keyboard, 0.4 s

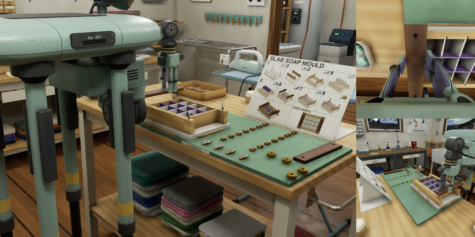R -38 376 1615, 0 100 1, 67 1 -74, 43. Base. Camera 1354, 0 31 95, 100 -1 0

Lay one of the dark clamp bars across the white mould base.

> f12 x10
